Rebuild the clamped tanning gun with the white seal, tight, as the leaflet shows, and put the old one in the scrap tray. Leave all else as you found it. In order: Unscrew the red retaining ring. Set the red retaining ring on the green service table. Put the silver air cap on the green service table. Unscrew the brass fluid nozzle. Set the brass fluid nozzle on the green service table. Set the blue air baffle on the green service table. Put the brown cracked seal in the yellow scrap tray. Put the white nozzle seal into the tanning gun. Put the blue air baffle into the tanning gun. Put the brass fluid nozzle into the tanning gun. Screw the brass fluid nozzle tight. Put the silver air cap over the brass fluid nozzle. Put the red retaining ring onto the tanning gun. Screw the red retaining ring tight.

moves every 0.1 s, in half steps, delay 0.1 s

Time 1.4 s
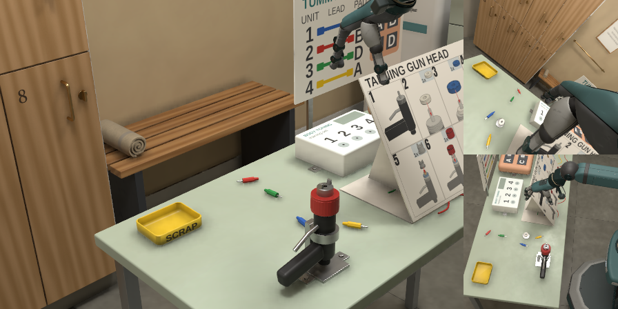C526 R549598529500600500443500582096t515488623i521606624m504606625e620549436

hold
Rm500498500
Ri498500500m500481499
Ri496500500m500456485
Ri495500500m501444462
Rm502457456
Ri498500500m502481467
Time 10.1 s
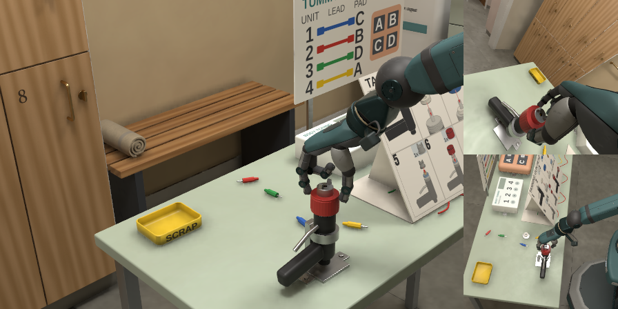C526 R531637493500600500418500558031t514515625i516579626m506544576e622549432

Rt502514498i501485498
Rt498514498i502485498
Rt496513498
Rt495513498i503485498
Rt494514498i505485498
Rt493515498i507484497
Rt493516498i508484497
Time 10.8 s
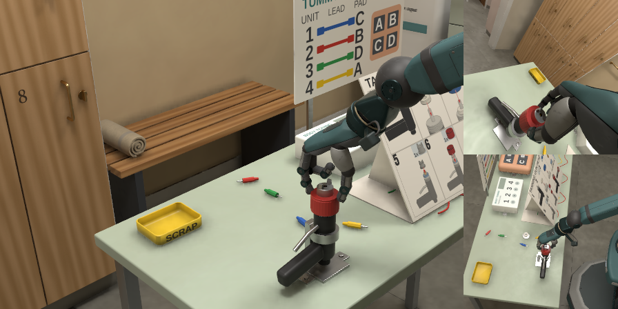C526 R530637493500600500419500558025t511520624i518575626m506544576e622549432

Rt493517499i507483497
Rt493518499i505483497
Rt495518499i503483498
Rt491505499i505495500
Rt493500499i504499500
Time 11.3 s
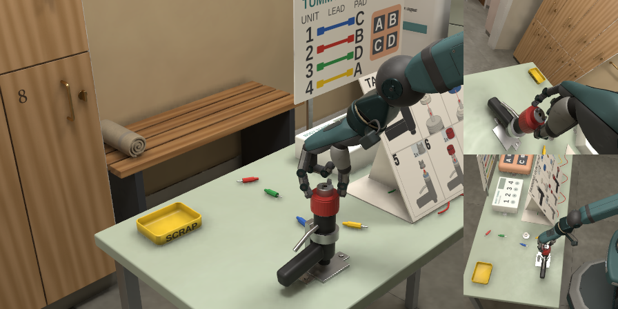C526 R531637493500600500419500558016t500525625i532569626m506544576e622549432

Rt495497499i504502500
Rt499495500i500504500
Rt508492500i492508500
Rt518490501i483509500
Rt522492500i479507500
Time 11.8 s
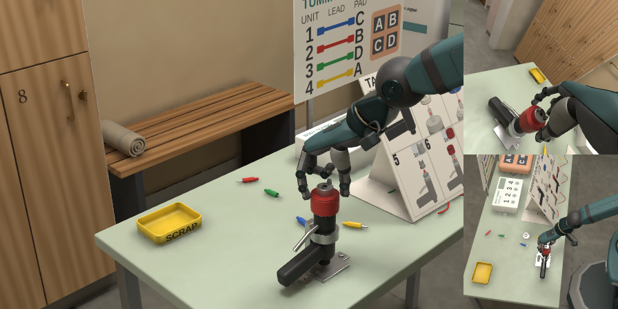C526 R531637493500600500419500558023t497521625i532574626m506544576e622549432

Rt517497499i485502499
Rt509505499i493494499
Rt503512498i499487498
Rt500515498i501485498
Rt497513498
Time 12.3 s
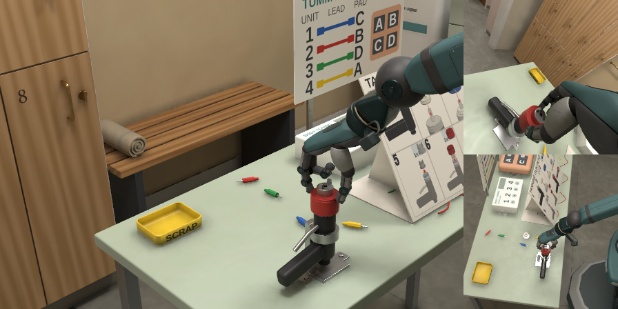C526 R530637493500600500418500558026t517519624i514576625m506544576e622549432

Rt496512498i503486498
Rt495513498i505486498
Rt493514498i507486498
Rt492515498i507485497
Rt492516498i507484497
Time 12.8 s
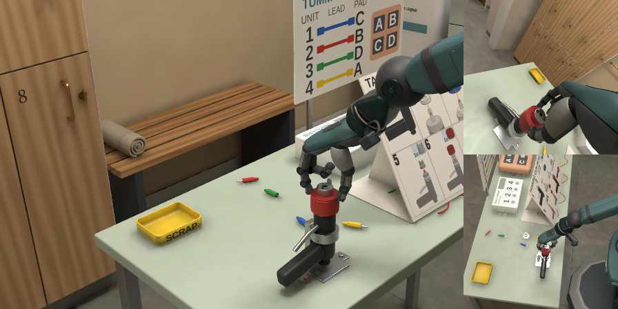C526 R530637493500600500419500558024t510520624i520575626m506544576e622549432

Rt494517499i505483497
Rt496518499i503483497
Ri500484497
Rt495502500i504498500
Rt495498499i504502500
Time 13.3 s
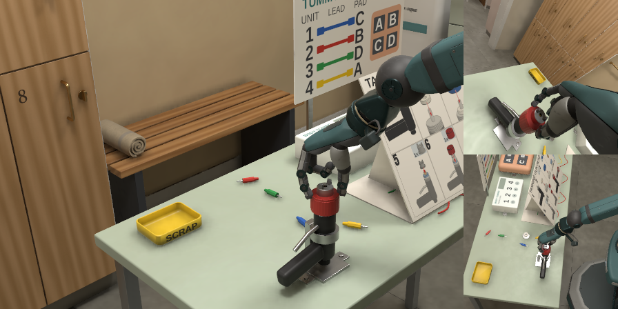C526 R530637492500600500419500558013t496527624i534567625m506544576e622549432

Rt497496500i503503500
Rt504493500i496507500
Rt514490500i487509500
Rt521491500i479509500
Rt519494500i481504500
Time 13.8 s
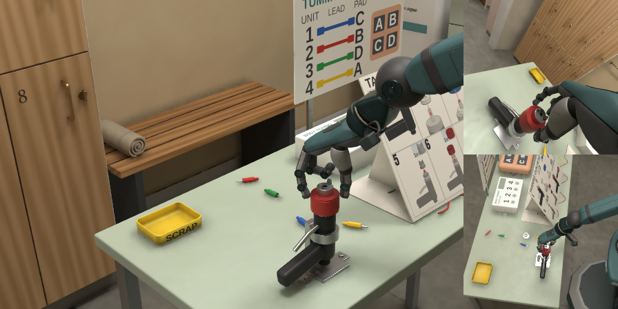C526 R531637493500600500419500558026t502519625i529576625m506544576e622549432

Rt512501500i489497500
Rt505510499i497489499
Rt502515498i501485498
Rt498513498i502486498
Rt497512498
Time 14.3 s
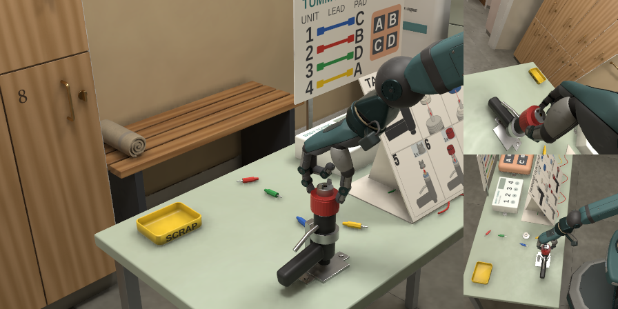C526 R530637493500600500418500558025t517519624i514575625m506544576e622549432

Rt495512498i504486498
Rt494513498i506486498
Rt493515498i508485497
Rt492516498i507484497
Rt493517498i506483497
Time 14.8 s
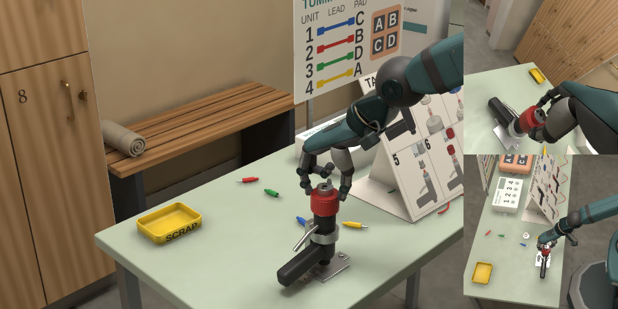C526 R530637493500600500419500558023t508520624i523574626m506544576e622549432

Rt496518499i504483497
Rt498518499i501483497
Rt495503500i504496500
Rt496499500i504500500
Rt496497500i503502500
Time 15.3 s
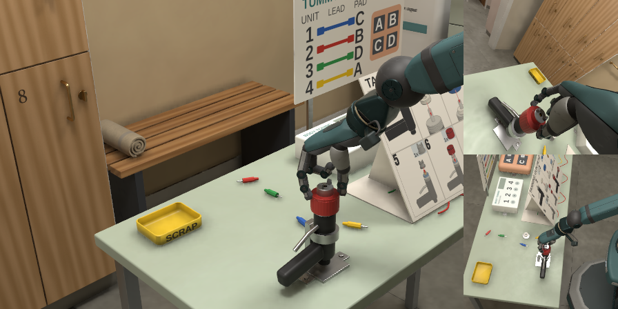C526 R530637493500600500419500558014t495527624i535568626m506544576e622549432

Rt501495500i499505500
Rt510491500i490508500
Rt519490501i481509500
Rt521492500i479507500
Rt515498500i486501500
